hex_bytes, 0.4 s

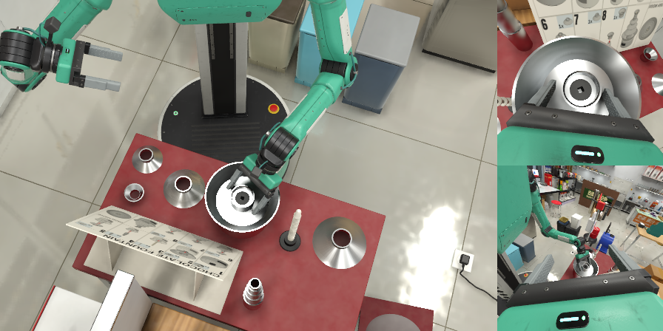R -276 1122 715, 95 32 -3, 11 -41 -91, 110. L 13 1560 576, -48 75 -46, -69 0 73, 94. Camera 1683, 2 92 40, 100 -2 0

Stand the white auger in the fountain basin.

8008007FF8008008000008067FF5EB800800800261
